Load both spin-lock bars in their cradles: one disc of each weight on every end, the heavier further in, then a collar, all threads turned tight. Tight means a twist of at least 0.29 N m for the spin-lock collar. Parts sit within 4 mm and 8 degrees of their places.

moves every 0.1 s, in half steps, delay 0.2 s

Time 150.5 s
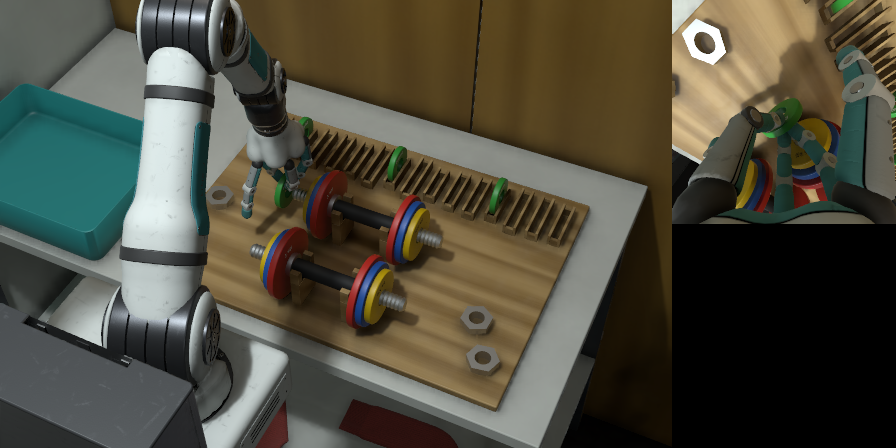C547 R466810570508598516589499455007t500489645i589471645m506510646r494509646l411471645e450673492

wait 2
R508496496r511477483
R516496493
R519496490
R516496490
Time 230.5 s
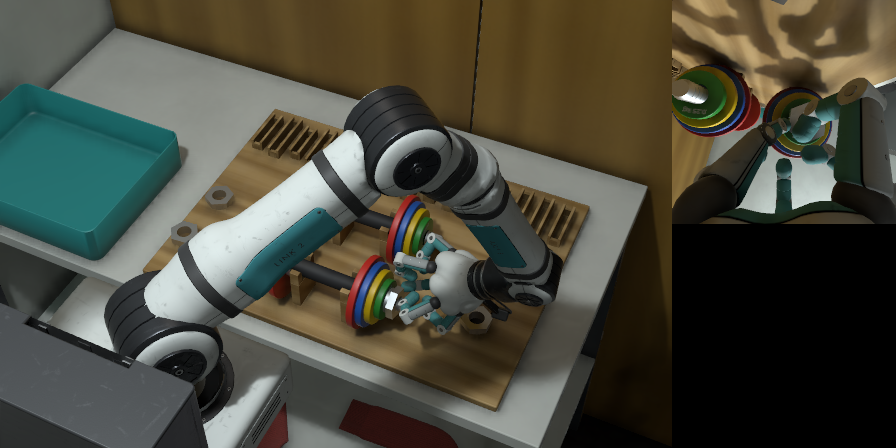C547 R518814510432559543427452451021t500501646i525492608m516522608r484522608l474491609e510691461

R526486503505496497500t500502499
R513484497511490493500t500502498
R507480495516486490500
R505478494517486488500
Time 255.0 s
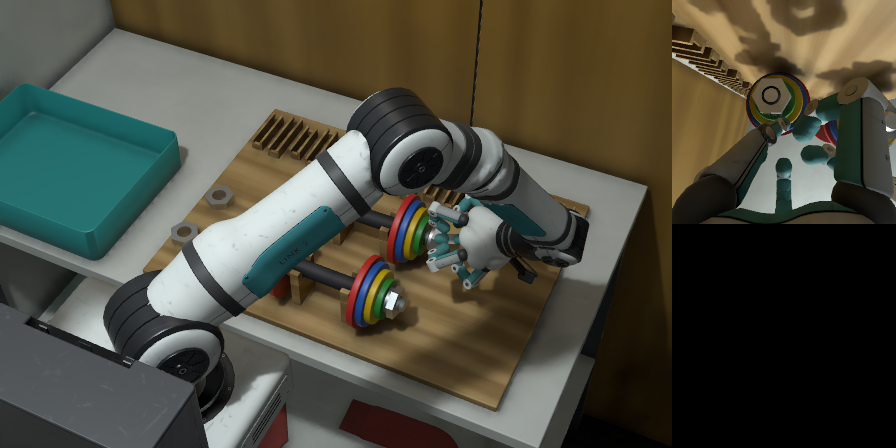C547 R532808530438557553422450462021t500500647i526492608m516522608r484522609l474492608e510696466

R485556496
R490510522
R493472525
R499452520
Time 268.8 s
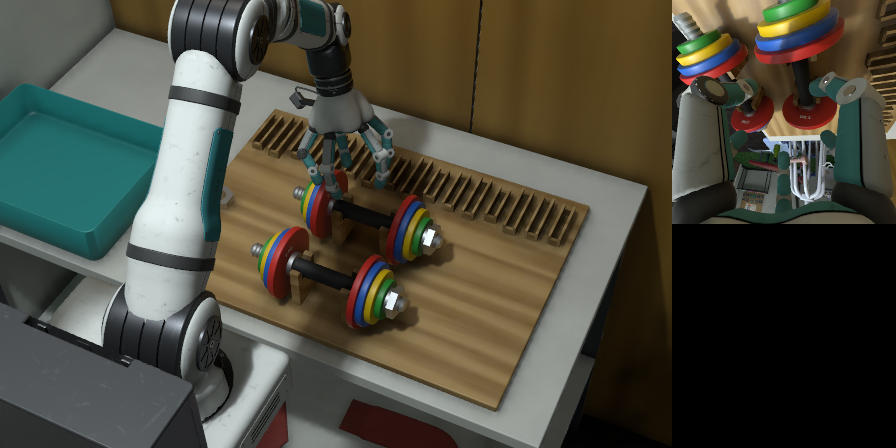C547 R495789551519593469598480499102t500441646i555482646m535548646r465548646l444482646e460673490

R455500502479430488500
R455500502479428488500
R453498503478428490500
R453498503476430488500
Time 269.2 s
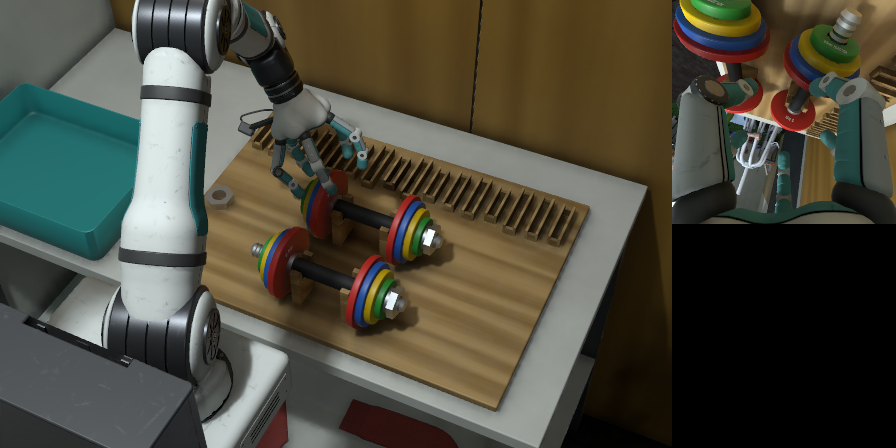C547 R487789552540587471585476547102t500441646i555482646m535548646r465548646l444482646e449672490

R455500502474432487500
R456500500473432486500
R456500500473432486500
R455500502471432484500
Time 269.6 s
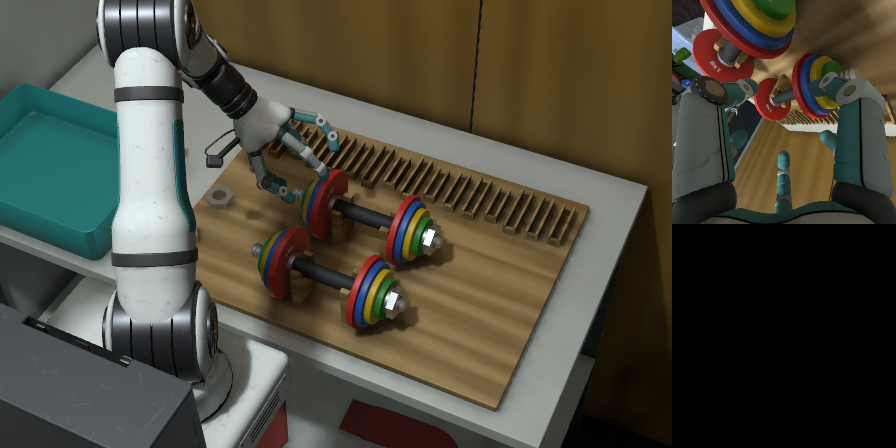C547 R476789554563576485540485591102t500441646i555482646m535548646r465548646l444482646e440670489

R455500502470432483500
R455500502468434482500
R456498500470436480500
R456498500470436480500
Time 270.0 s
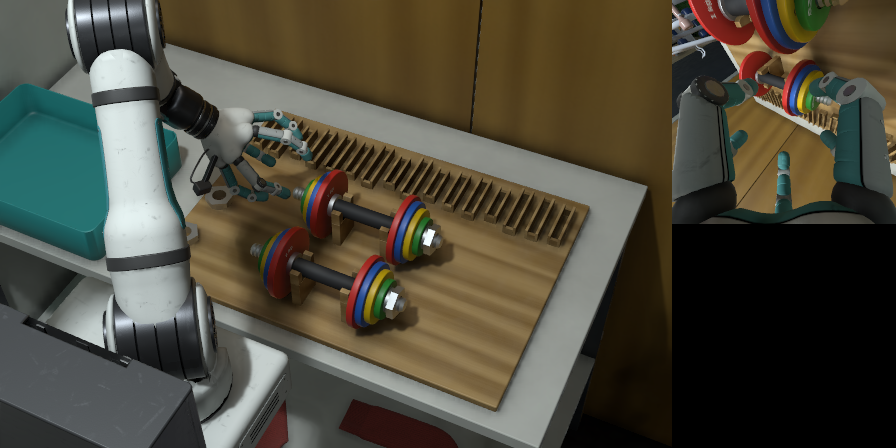C547 R467789555573568502494503600102t500441646i555482646m535548646r465548646l444482646e431669487

R456500500468434479500
R453500501469434478500
R453498501469436475500
R455498502469438475500
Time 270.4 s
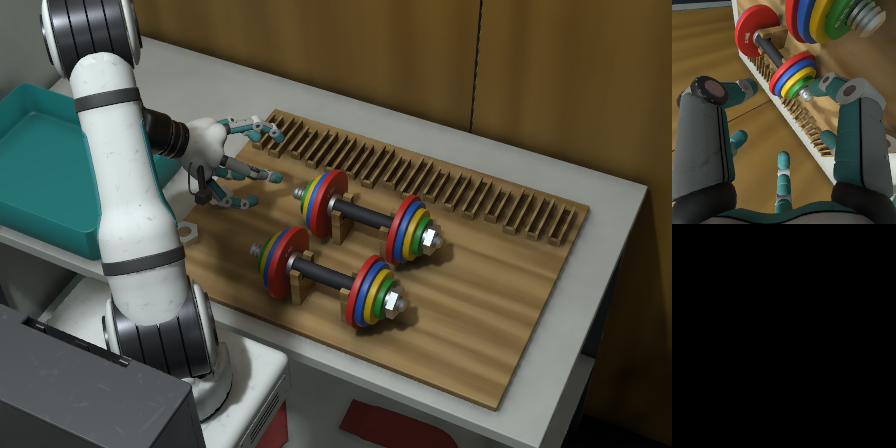C547 R456789557576559528446534577102t500441646i555482646m535548646r465548646l444482646e425668485

R455500502470438473500
R453500501471436472500
R452498502471436469500
R451498504472438467500
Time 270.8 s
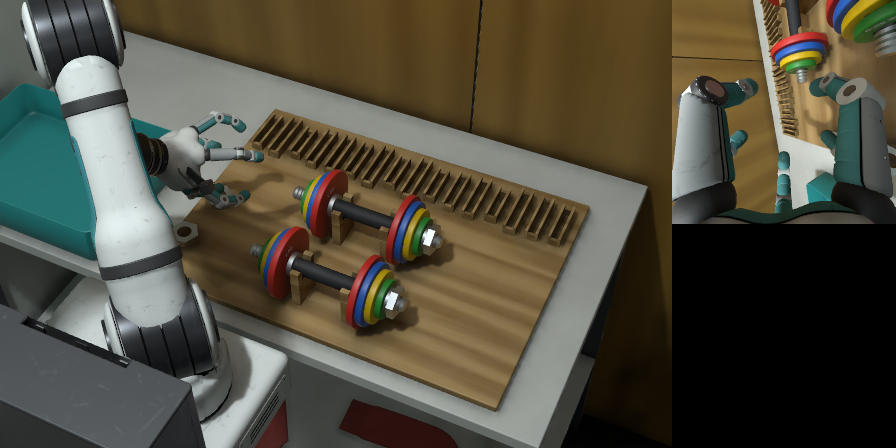C547 R445789559568553550428560534102t500441646i555482646m535548646r465548646l444482646e421666481

R451498504475438467500
R451498504475438467500
R451500504478438464500
R456504503481442464500
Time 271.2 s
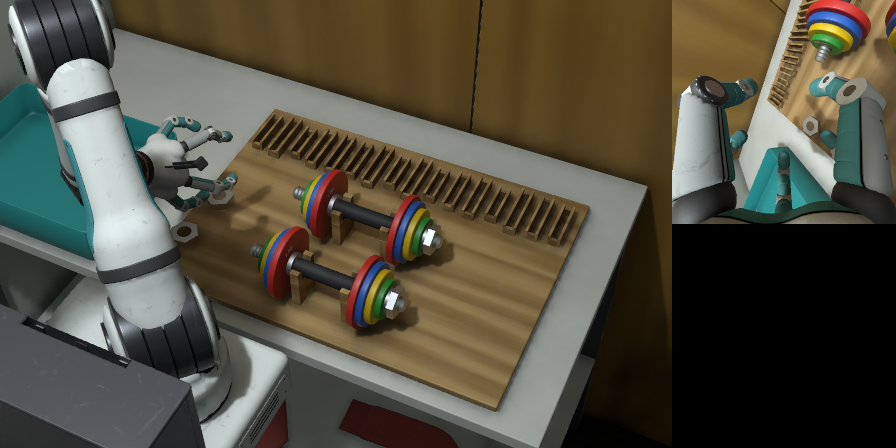C547 R433789561553551568441580487102t500441646i555482646m535548646r465548646l444482646e419665478

R465514502482448468500
R476524501488462477500
R486532499494478488500
R490550500498490496500
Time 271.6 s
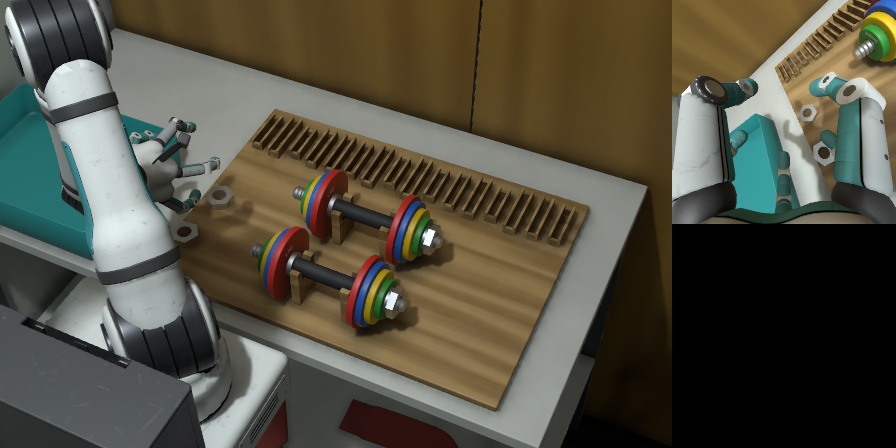C547 R424791562535550579475586456102t500441646i555482646m535548646r465548646l444482646e418664478

R492574501
R496582499
R498572499
R500550497
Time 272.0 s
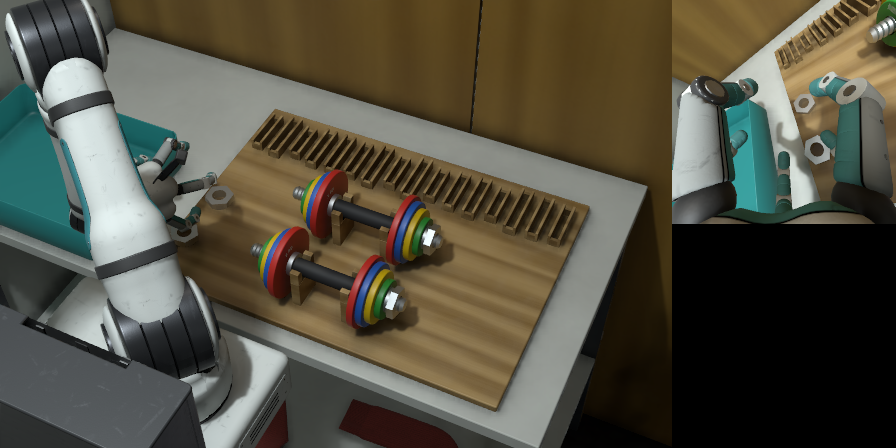C547 R421804563532551580482586453102t500441646i555482646m535548646r465548646l444482646e414672486

R501528496
R503510497
R503504497
hold
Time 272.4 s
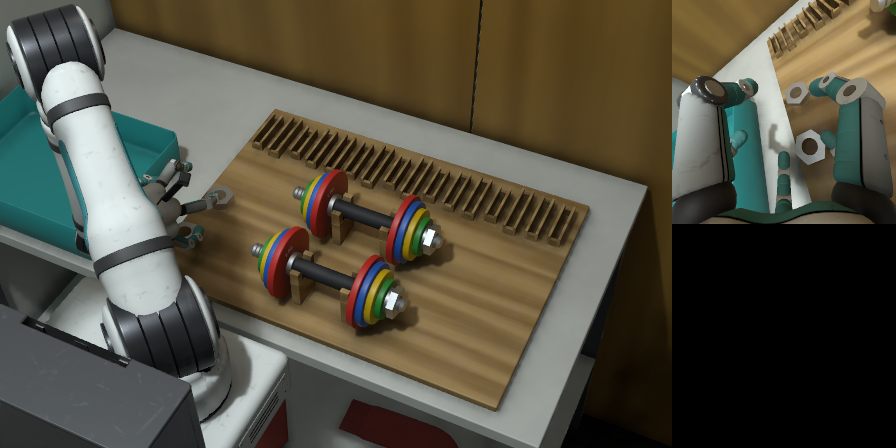C547 R421814563532550580481586453102t500441646i555482646m535548646r465548646l444482646e410682494

hold
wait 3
R503498497
hold
hold
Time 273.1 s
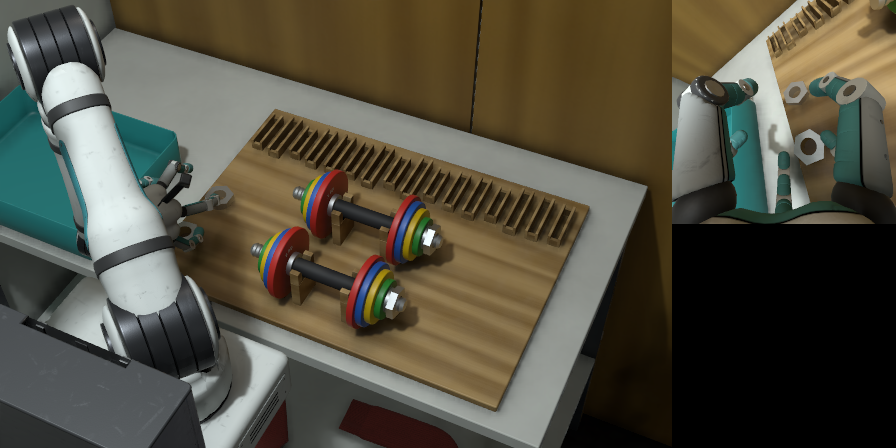C547 R421815562532551580481586453102t500441646i555482646m535548646r465548646l444482646e410683495

hold
R503504497501502498500
R505510497
R504516498
R504520498t500502500i498501500m499499500r501499500l502501500
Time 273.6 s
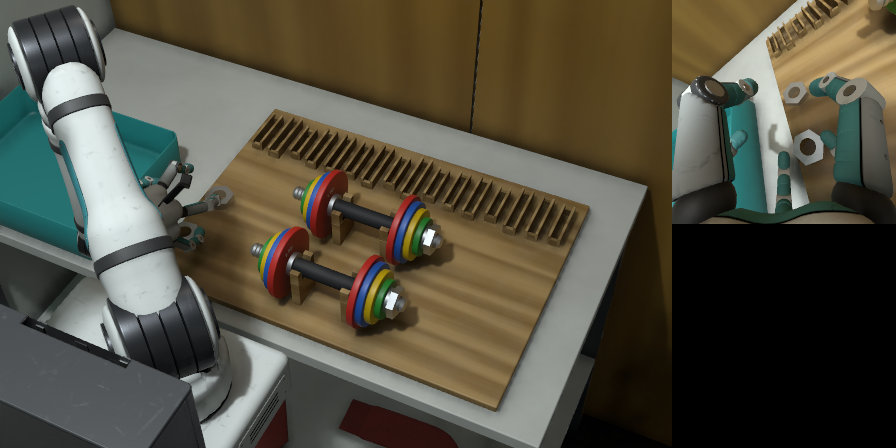C547 R422815562532550580481586453102t500441646i555482646m535548646r465548646l444482646e410683495

R501520498t500506500i495502500m497496500r503496500l505502500
R500514497t500509500i492503500m495493500r505493500l508503500
R500508497t500510500i490503500m493491500r507491500l510503500
R501504496t500503500i495502500m497496500r503496500l505502500
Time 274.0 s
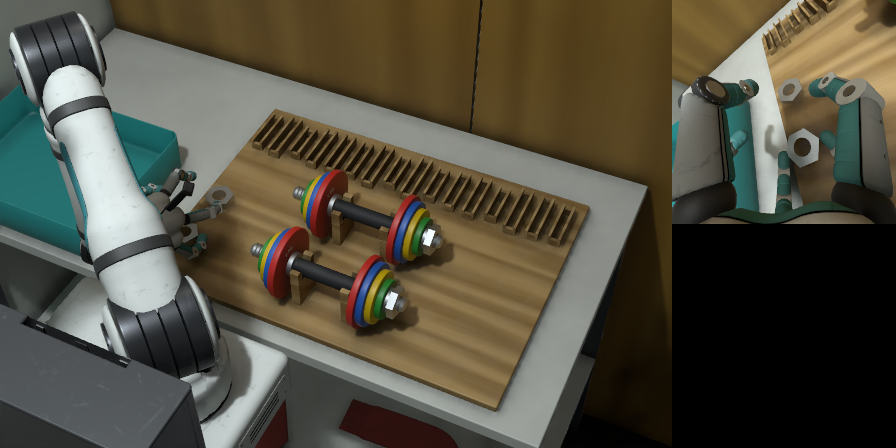C547 R422819562533550580481587454099t500443646i554482646m534547646r466546646l446482646e409687498

R501502496t500510498i484505497m490487497r510486497l516505497
R501502496t500520494i471509490m481475490r519475490l529509490
R501500496t500527490i465512484m476469483r525468483l536511484
R499500494t500494502i510497503m499505501r501505501l490497503
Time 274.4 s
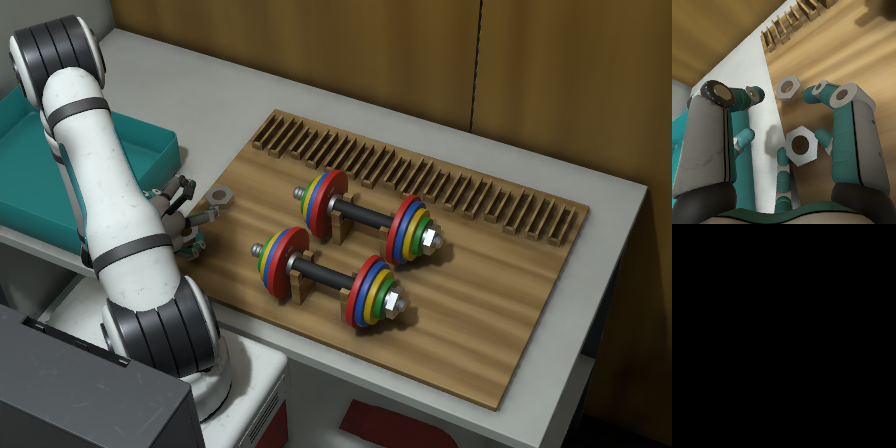C547 R422821562533550580481587454084t500451646i546485646m530540647r470540647l454485646e408689498

R499502494t500484506m499517505r499516505
Ri524492509m499522506r499521506
Rm499511502r501512502
Rm497508501r504509501
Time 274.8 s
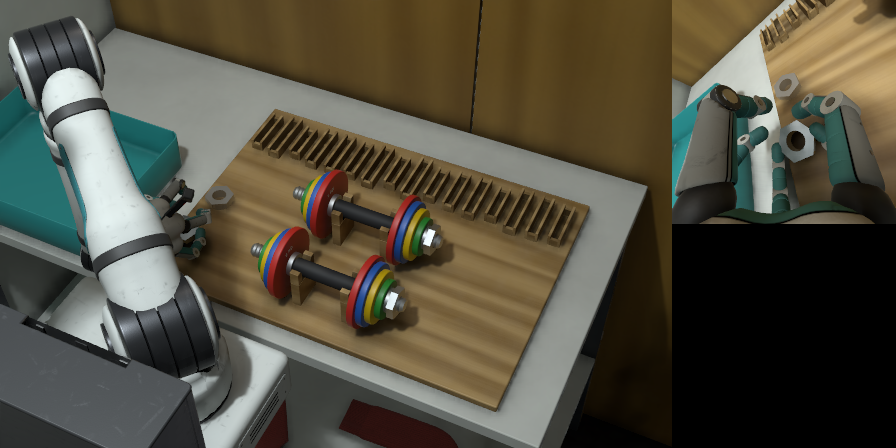C547 R422822561533550580481587454069t500460645i533489644m530532646r470531646l466489644e407690499

Rm496504500r505506500
Rm496502500r505503499
Rm495501499r505501499
R501490496m495500499r506500499
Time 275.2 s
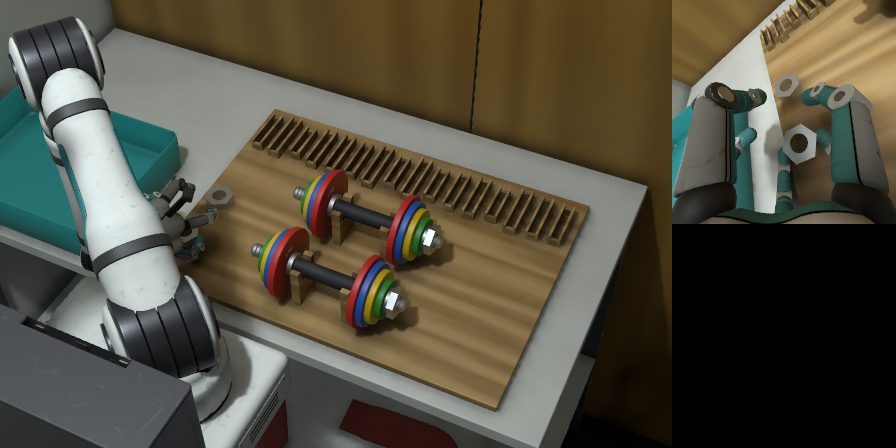C547 R422822562533550580481587454083t500454647i543486647m530542648r470542648l457486646e408690499

R501480496m494499499r506499499
R504480495496498492500m494497499r507497499
R505486494491496480500m493495499r507496499
R509494489482494465500m493494498r507495499
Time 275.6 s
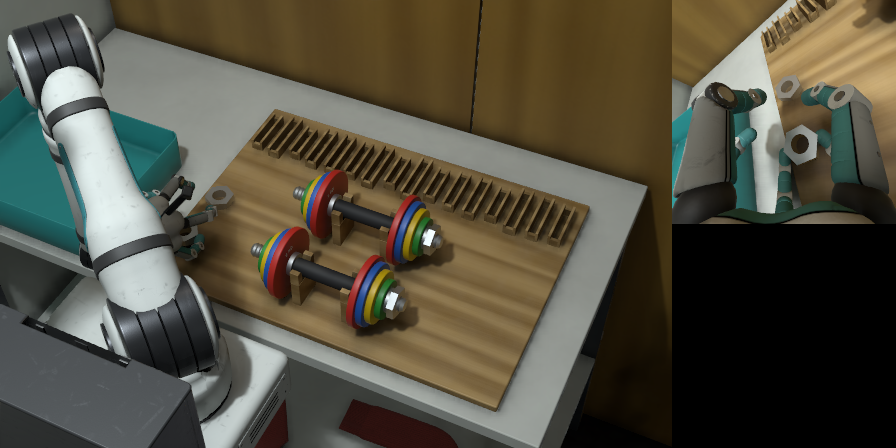C547 R422820561533550580482587453084t500454647i543486647m530543648r471543647l457486646e408688498

R513496484474492453500m492494498r508494498
R517498483468490448500m492494498r508494498
R518498481462488448500m492494498r509494498
R518498481458490450500m491494498r509494498
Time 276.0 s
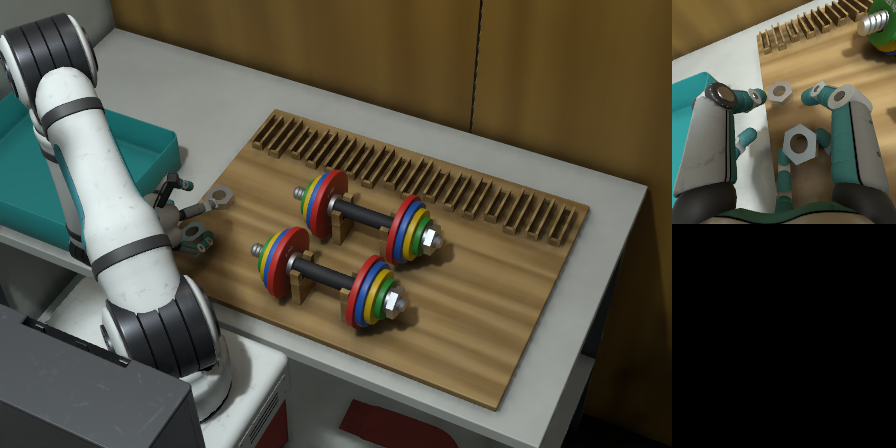C547 R424819559543551574509579439081t500454647i543486647m529540647r471541647l457486646e406686496

R518498481454490452500m491495499r510494498
R516498480450490457500m491496499
R518498481448488460500m491497499r511495498
R519498480444488465500m490497499
